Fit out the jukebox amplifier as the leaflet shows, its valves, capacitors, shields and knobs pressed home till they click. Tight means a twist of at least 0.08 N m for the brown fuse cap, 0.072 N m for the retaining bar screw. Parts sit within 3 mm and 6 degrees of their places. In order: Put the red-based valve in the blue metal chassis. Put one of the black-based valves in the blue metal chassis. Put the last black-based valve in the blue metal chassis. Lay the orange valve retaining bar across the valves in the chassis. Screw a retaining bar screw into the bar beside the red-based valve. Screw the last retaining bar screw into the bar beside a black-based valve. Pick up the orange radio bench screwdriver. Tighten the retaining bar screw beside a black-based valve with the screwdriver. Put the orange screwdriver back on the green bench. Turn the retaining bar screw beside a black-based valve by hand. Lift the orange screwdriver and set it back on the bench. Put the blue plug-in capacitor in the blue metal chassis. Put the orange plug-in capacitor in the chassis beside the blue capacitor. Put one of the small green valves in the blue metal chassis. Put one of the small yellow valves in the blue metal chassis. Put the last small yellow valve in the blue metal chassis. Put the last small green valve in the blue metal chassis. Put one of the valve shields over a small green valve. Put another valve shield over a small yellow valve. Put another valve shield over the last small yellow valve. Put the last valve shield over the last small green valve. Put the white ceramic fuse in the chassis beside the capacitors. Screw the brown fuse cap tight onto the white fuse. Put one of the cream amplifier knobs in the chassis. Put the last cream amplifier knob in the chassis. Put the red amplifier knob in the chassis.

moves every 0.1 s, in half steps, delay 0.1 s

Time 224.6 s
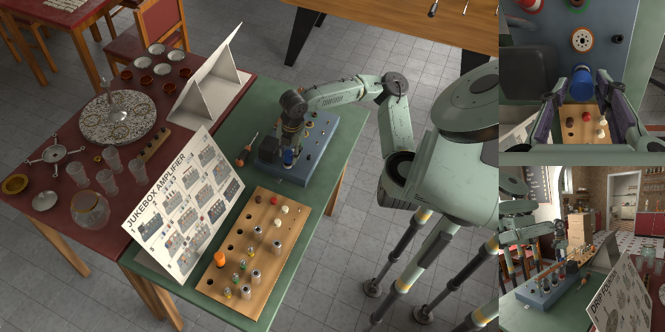C552 R529770472500600500589500454043e613724503

R499452498e498472493
R490454485
R480466467500500500503
R460482437
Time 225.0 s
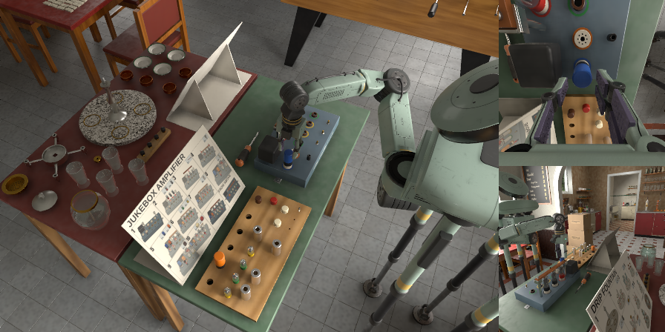C552 R528761470500600500589500454043e609718502

R444496411e413470486
R433504393e396466477
R430508389e388472470
R428514386e384480463
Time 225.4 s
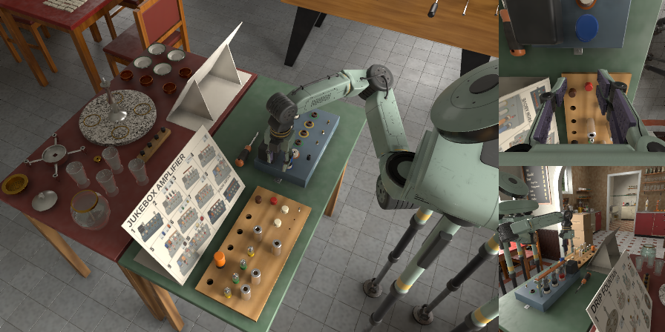C552 R515760450500600501589500454046e587712497

R425522383e375506458
R423528382e370526453
R428532386e382522441
R428532382498500501500e389510429
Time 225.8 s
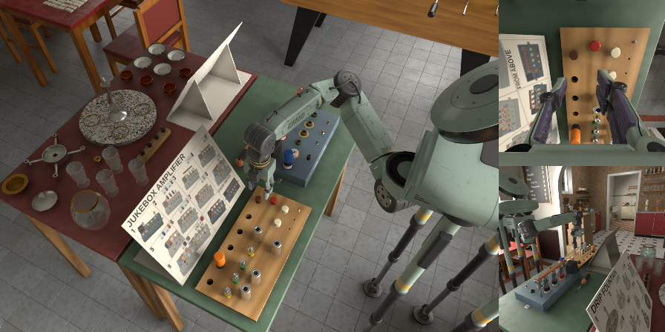C552 R499764425501600501589500454046e560714486

R425530383e396508419
R423526382e403510410
R427524386e411512402
R433518393e425512404
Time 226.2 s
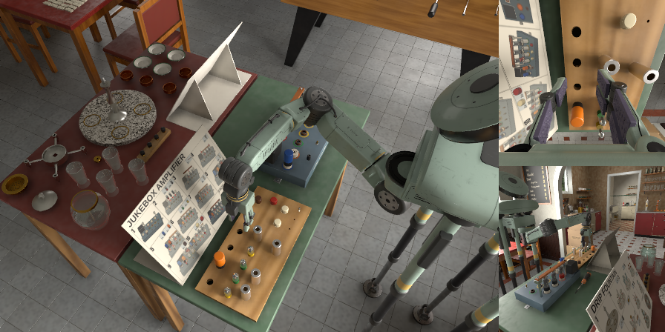C552 R483771400501600500589499454046e538716466

R441514406e440514412
R457510434e460514437
R472508459e478506460
R486504484
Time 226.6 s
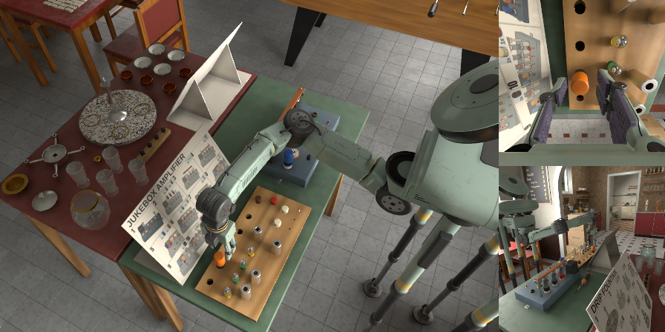C552 R472773382501600500589499454046e528718451

hold
hold
hold
R500516500
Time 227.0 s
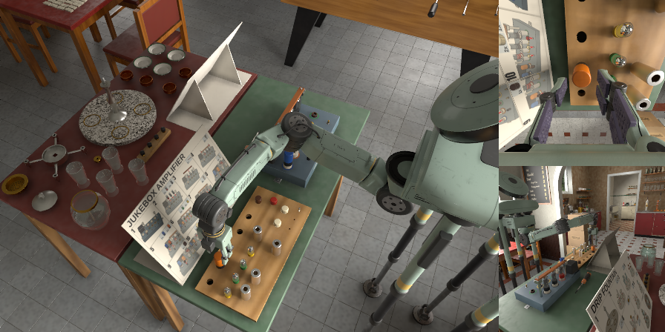C552 R471773381500600500589500454046e528718451

R500532500
R499542502
R499540502
R499530502
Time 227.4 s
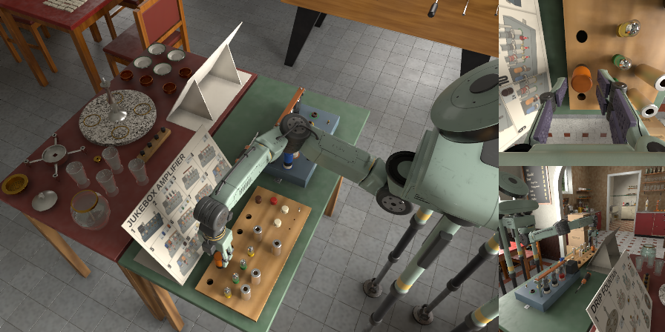C552 R471780381500600500589500454046e527722452

R499518502500500500473
R500510500
hold
R500502500
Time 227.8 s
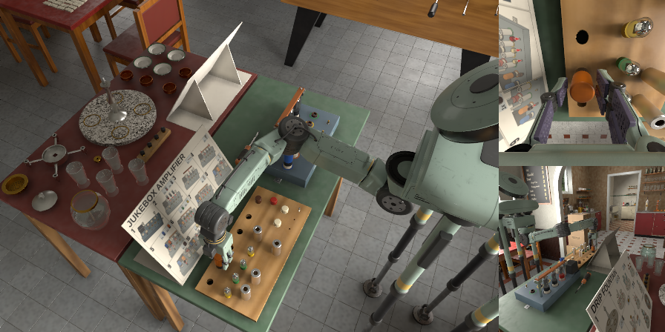C552 R471784381500600500589500454037e527724452

hold
hold
hold
hold
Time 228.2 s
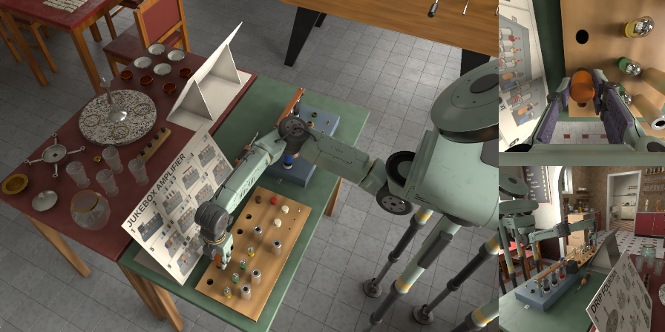C552 R471784381500600500589500454031e527724452

R500486500e503486497
R500466500
R501436502
R507414512e514458502
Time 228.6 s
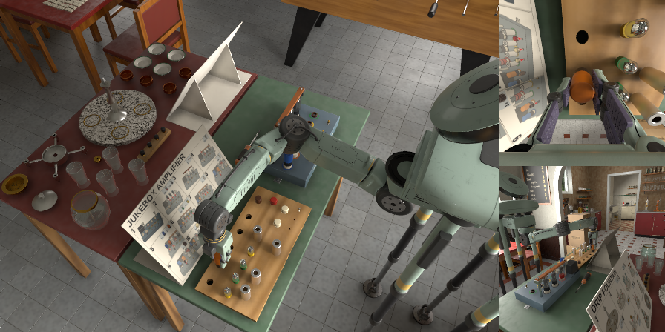C552 R471779381500600500589500454031e528720452

R521406535e529450523
R539402561e545450546
R556406589e563456570
R567416608e578462585
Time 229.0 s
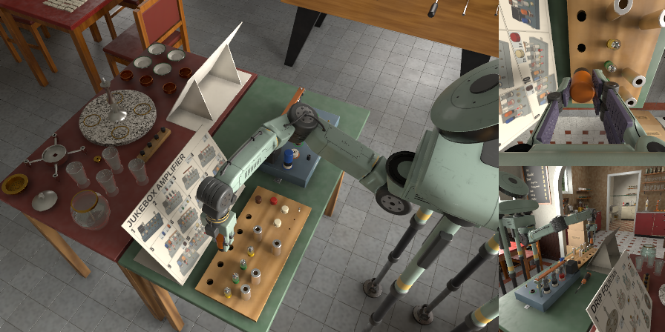C552 R477758391499600499589500454031e538709462

R571442616e584478591
R571470616e587494587
R571488616e590506584
R573498616e596514579
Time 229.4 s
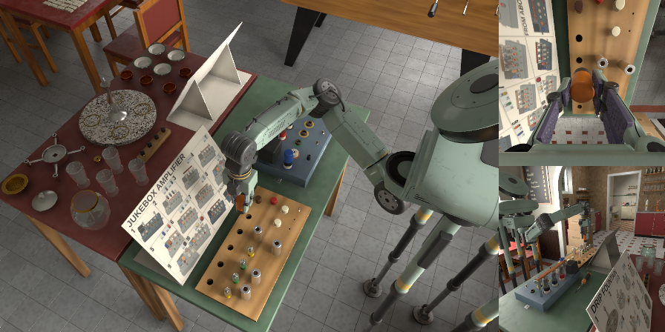C552 R493748416499600499589501454031e558707481

R574500619e602518573
R572502618e602526564
R570502618e604530557
R571502616e605532547
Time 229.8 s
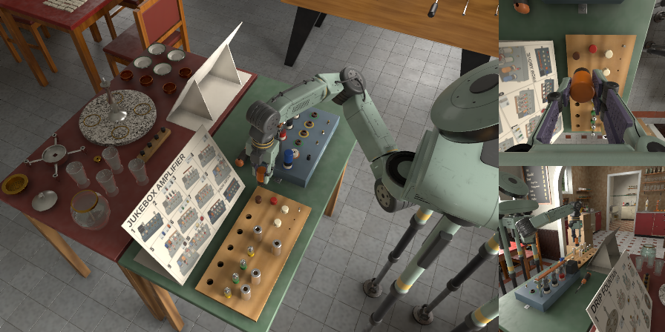C552 R509747441499600499589500454031e581712496

R572500618e620508530
R571500616e620500517
R572500614e619492505
R568506611e610500500
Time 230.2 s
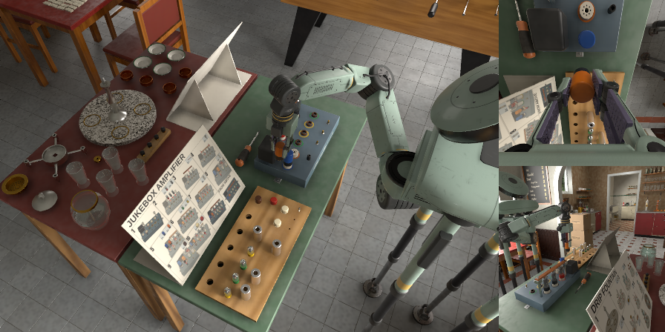C552 R524747466500600499589500454031e607714500

R557524591e582520503
R542544570e567518498
R522562540e547504495
R510570515e527512499
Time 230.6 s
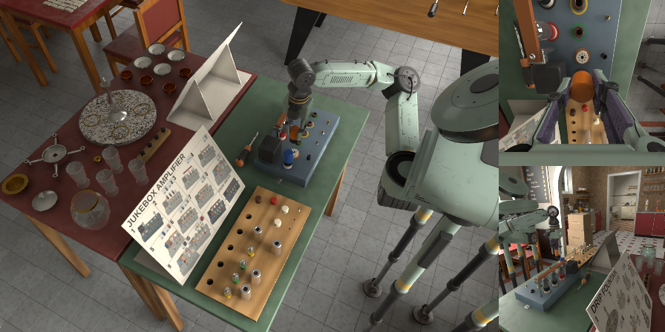C552 R536754485500600499589500454031e622717500

R503556505502500501500
R501536502
R500516500
hold
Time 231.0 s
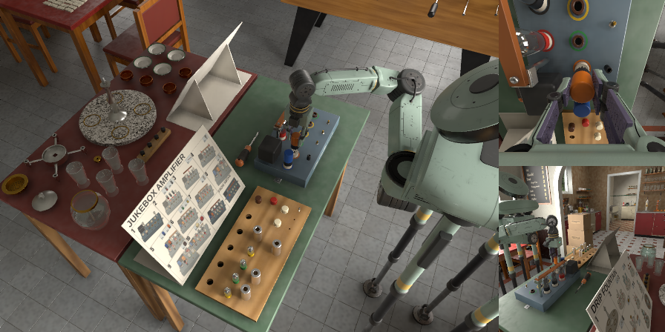C552 R536765486500600500589500454031e624720501

hold
hold
R501504498
R501508498
R500512500
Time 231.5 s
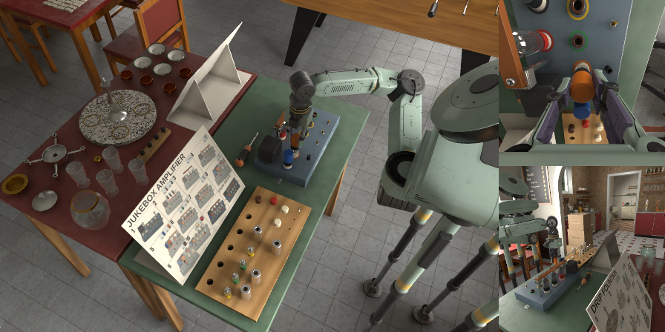C552 R536766485500600500589500454031e624721501

R500512500
R500510500
R500510500
R500512500
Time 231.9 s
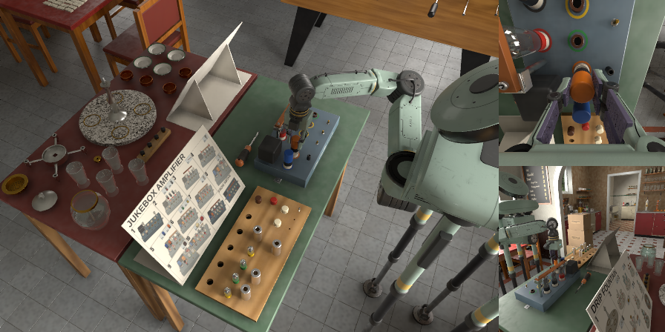C552 R536768485500600500589500454031e624722501

R500512500
R501512498
R500514500
R500518500
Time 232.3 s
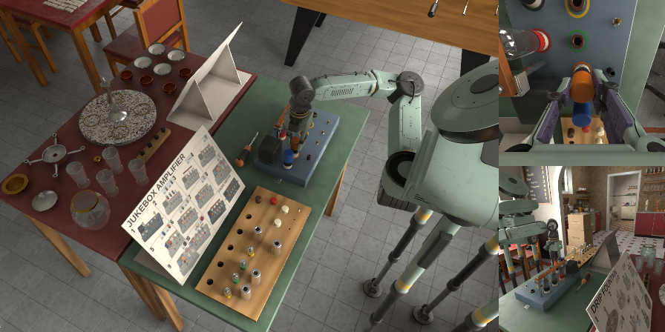C552 R536770485500600500589501454031e624723501

R500516500e502502501
R500520500e502502501
R500524500
R500528500
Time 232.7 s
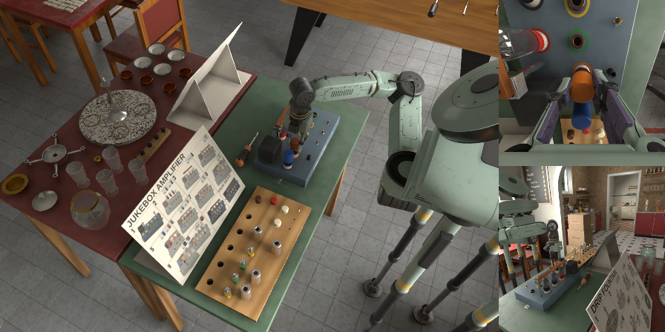C552 R536771485499600501589501454031e625723501

R500528500
R500500500
R500498500
hold
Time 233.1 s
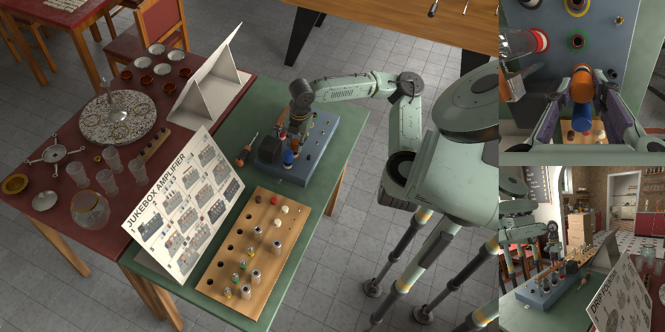C552 R536772486500600500589500454031e625724501

hold
hold
hold
R500498500500500500512
hold
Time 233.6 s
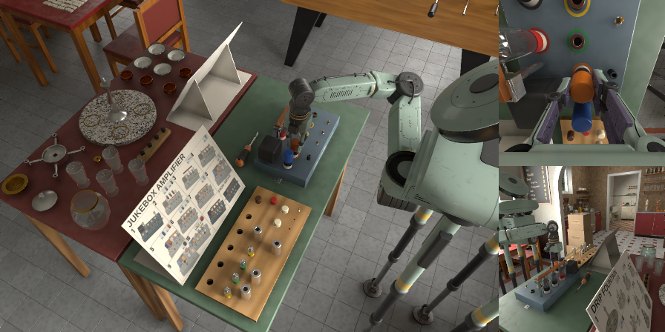C552 R536772486500600500589500454031e625724502

R501496498
hold
R500500500
hold
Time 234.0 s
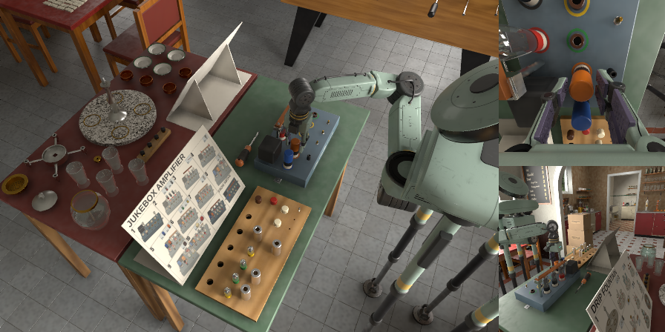C552 R536771485500600500589500454043e625723501

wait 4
R500504500
hold
hold
hold
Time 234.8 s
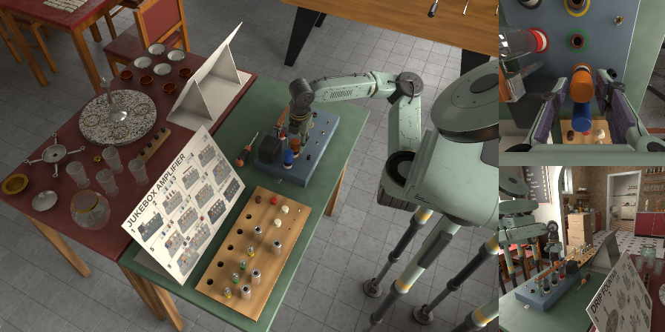C552 R536772485500600500589500454043e625724502

R500480500
R500460500
R500446500e494470492
R499444498e492466491
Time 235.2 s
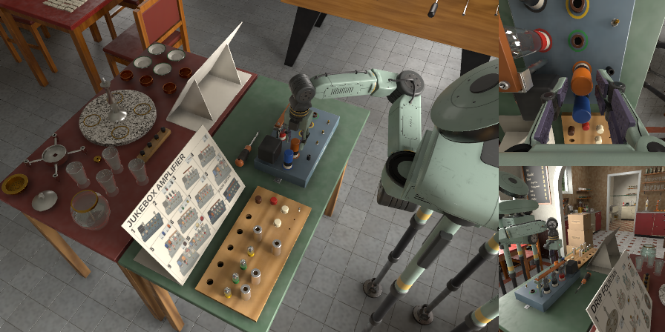C552 R536764485500600500589500454043e624720501

R494462486e487476494
R486486469e480484498
R472498438e460484501
R460500407500500500491e438476499
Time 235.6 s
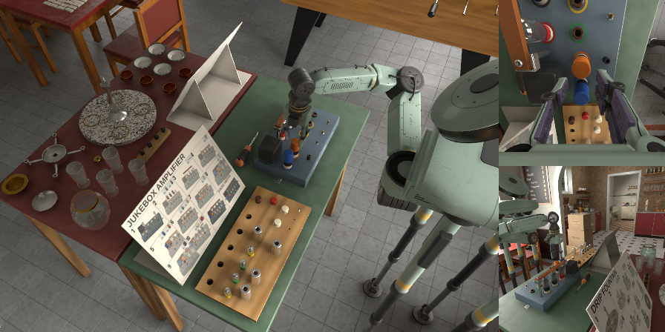C552 R533759478500600500589500454043e619715500

R453502389e421470494
R447504379e407468490
R446508376e388494493
R445516372e377506488
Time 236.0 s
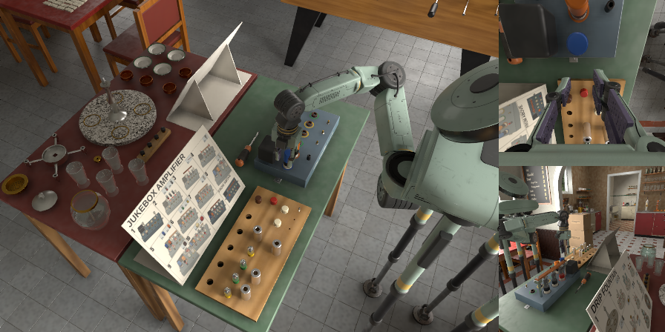C552 R522760452500600501589500454034e598710499

R446524375e375512479
R446528376e369520469
R444534374
R445538372
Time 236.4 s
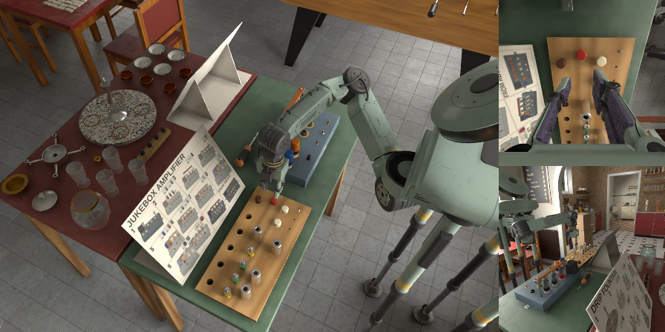C552 R510766425500600501589500454034e569713491

R446536376
R444534374e382532425
R444530376e391532415
R447526381e409518410
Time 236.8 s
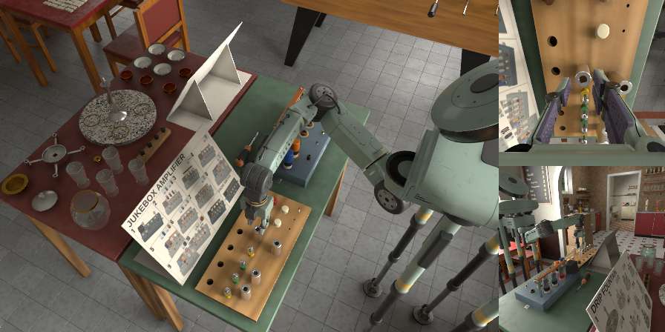C552 R498773397501600501589500454034e544717474

R455520396e430510416
R463516417e449506429
R477510450
R488506476
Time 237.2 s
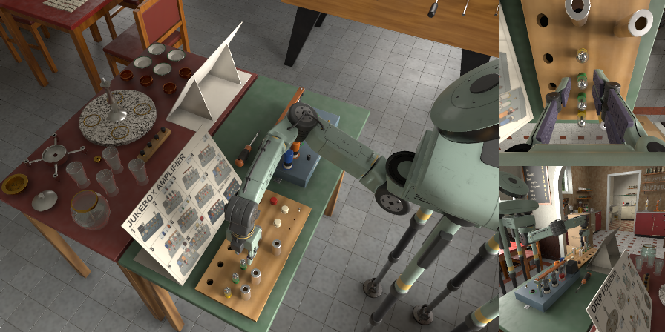C552 R490777379501600501589500454034e532718459

R493502494
hold
hold
R500500500
R500502500
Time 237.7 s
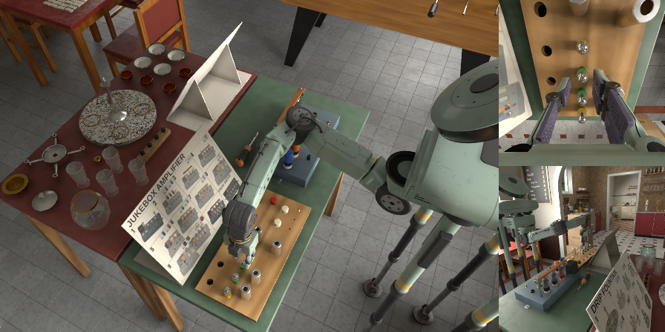C552 R489777378500600500589500454034e531719458

R500516500
R500530500
R500538500
R502540501
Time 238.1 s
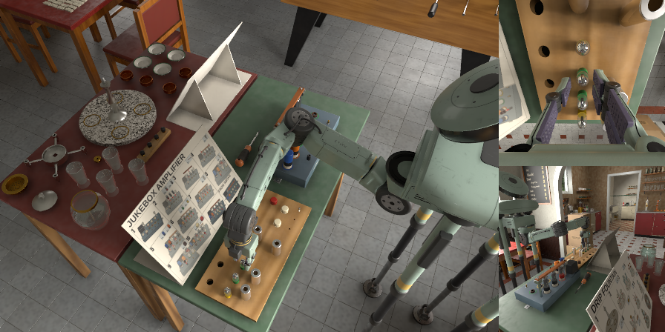C552 R489783378500600500589500454034e531722459

R502530501
R500520500500500500474e499504502
R499510502
R500504500
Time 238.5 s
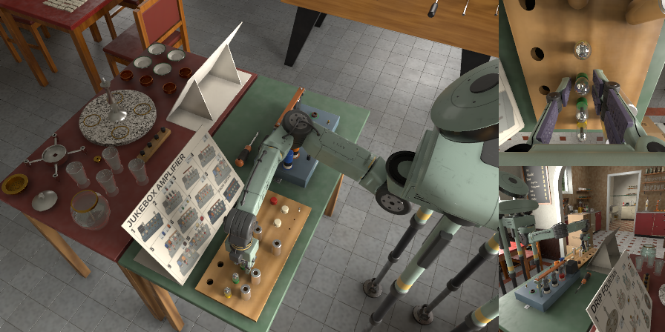C552 R489788378500600500589500454027e530724459

R500502500
hold
hold
R500482500
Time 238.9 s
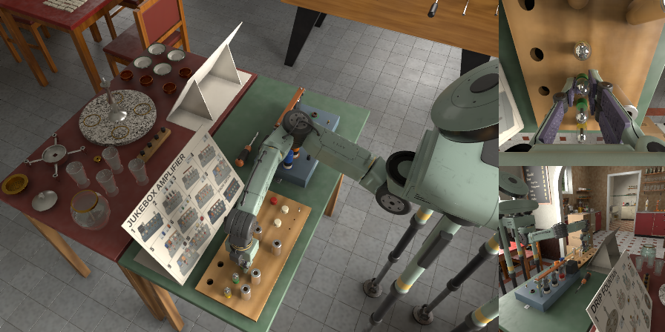C552 R489788378500600500589500454019e530724459

R501458502
R506426514e516466509
R513402533e531452523
R527392566e551450548
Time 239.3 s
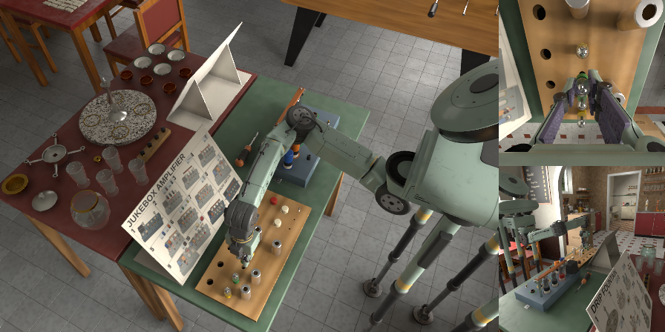C552 R491773382499600500589501454018e534717461

R540392594e568456567
R548404616e583468580
R552420625e591480582
R554450625e593498581
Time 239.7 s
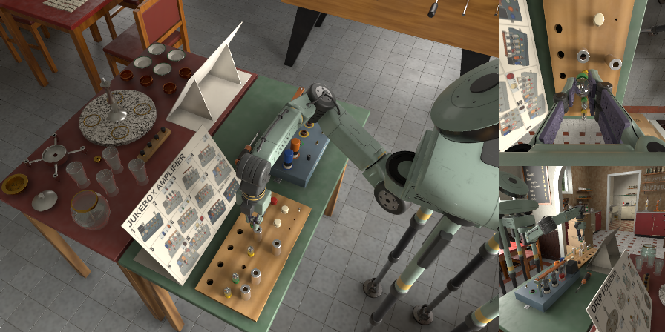C552 R501752405499600500589501454018e552710478

R555478628e596514579
R555494628e598526574
R554500625e600530564
R553502627e616510552
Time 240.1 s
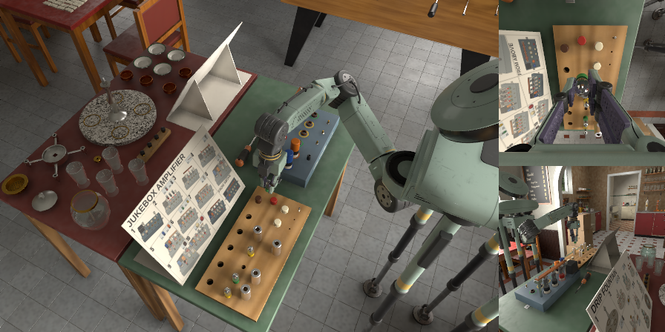C552 R513749433499600500589501454018e574715494

R551502627e620506540
R553500627e625496527
R553502627501500498500e620498517
R555500628e617492504
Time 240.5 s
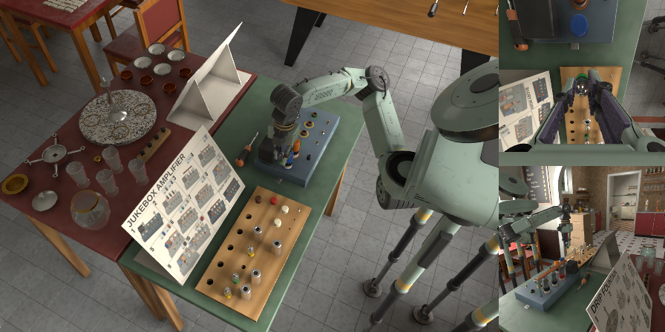C552 R524749460500600500589500454018e601715501

R553502627e606498499
R552506623e590504497
R549518620e582502490
R543544604e566516494
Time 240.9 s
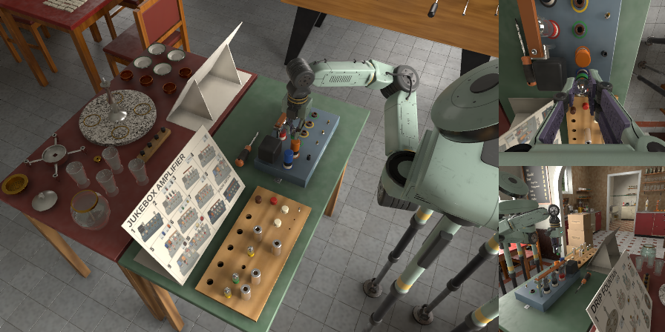C552 R536751487500600499589500454018e622715499

R533570580e547540503
R519584549e531550509
R510582524e521546508
R502558507e511530505
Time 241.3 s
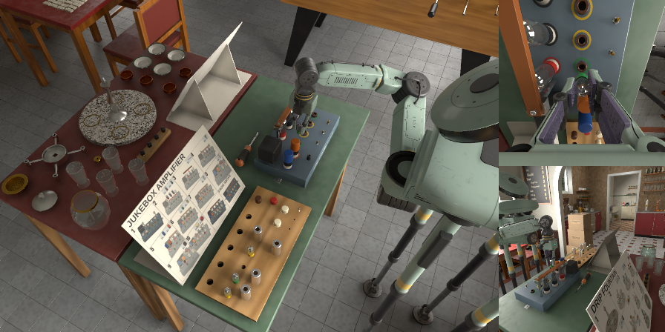C552 R541766499500600500589500454018e630724501

R500538500e505518504
R498516499
hold
R500500500
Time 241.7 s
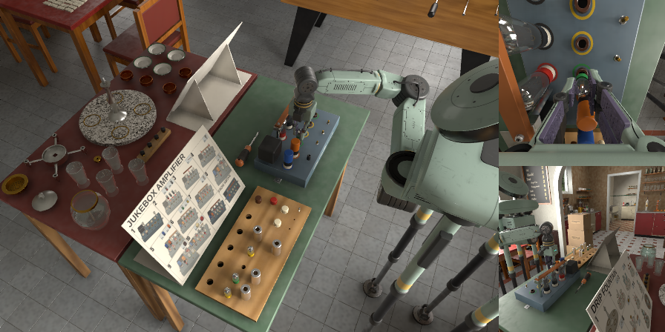C552 R541771499500600500589500454018e630727501

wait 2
R500504500
R500510500
R500512500
R500512500
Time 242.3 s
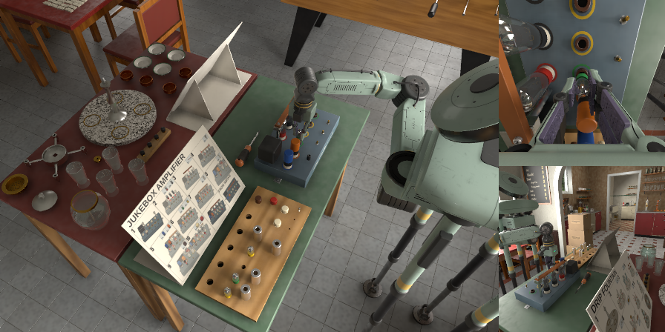C552 R541773499500600500589500454018e630728501

R501510498
R501510498
R500512500
R500512500
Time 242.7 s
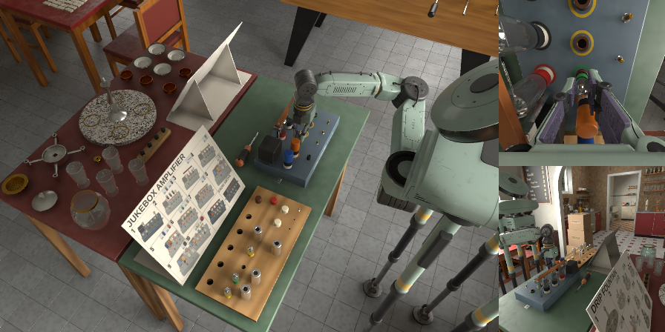C552 R541775499500600500589500454018e630729501

R500512500
R500512500
R500516500
R500520500
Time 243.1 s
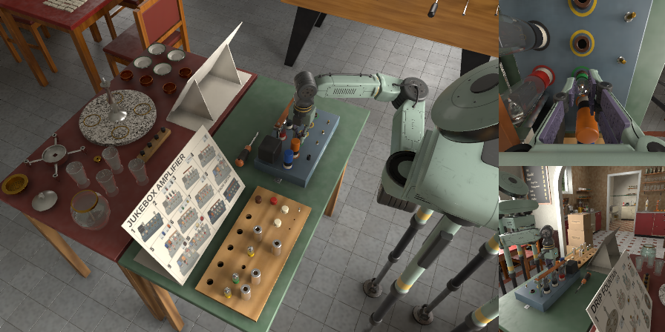C552 R541776499500600500589500454018e631730501

R500524500
R500530500
R500498500500500500500
hold
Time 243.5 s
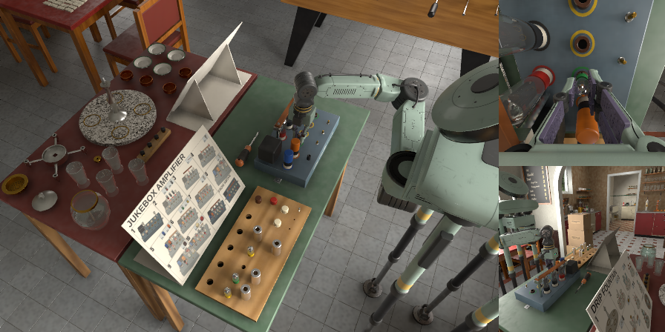C552 R541777499500600500589500454018e630730502

hold
hold
hold
hold
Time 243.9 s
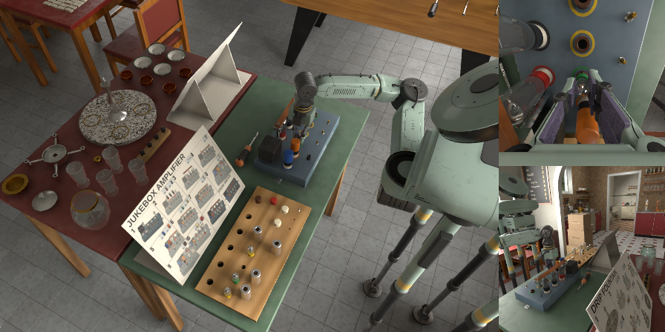C552 R541777499500600500589500454018e631730502

R500496500500500500513
R500494500
hold
hold
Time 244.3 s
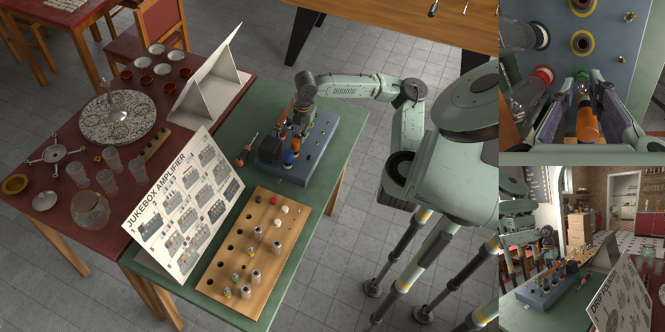C552 R541776499500600500589500454031e631730502

hold
hold
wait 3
R500482500
R501458498e497470495
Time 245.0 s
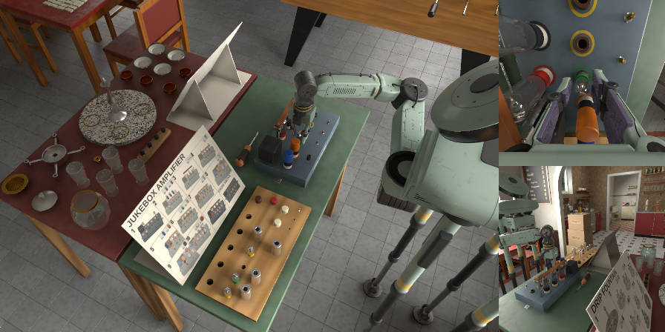C552 R541775499500600500589500454031e630730501

R496428491e496428484
R491410479e489418480
R479416450e473436486
R467442420498500499503e458454494
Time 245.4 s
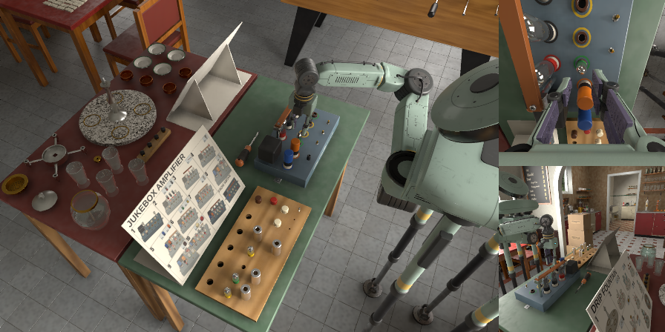C552 R539757494500600501589501454031e628715498

R455470394e443460496
R451490380e432466497
R447500373e416478501
R448502375e403498504
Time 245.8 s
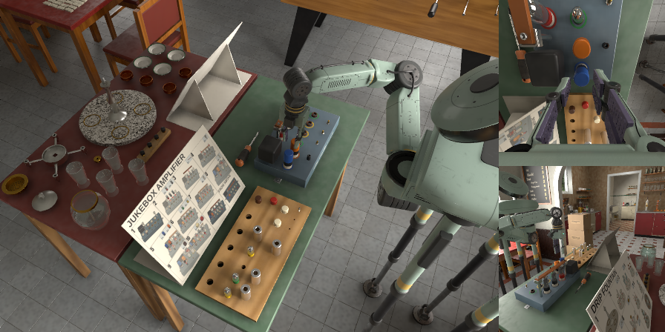C552 R529753469500600500589500454034e613707497

R447502373e389504502
R446502375e381508493
R447504373e381498479
R448510375e375508471
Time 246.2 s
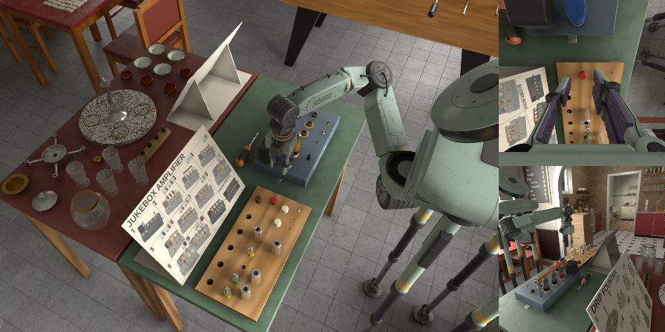C552 R517754441500600500589500454034e588707495

R447528371e372514461
R447550373e369530455
R446566375e372542445
R446574375e380536433
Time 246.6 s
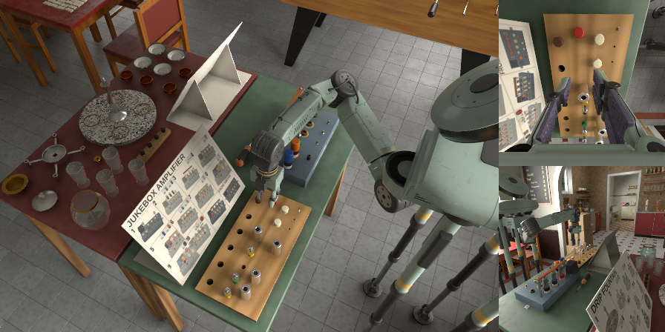C552 R505763413501600500589499454034e559713485

R451566386e402522428
R458554399e418518429
R469538427e444514447
R481524457
